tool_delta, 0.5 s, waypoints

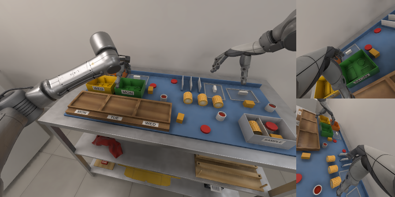R 324 280 450, 0 100 0, -58 0 82, 104, tips 9 -10 133, 25 112 135, 6 113 135, -11 113 131. L -126 374 566, -1 100 -1, -18 -1 -98, 104, tips 8 21 127, 25 -124 128, 7 -124 129, -11 -125 124. Base. Head 0 42. Camera 494, 0 67 74, 100 0 0

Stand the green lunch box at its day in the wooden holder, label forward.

R500500500t500500500i500500500m500500500r500500500 L528471526501500502500t500500500i500500500m501500500r500500500 B500500500
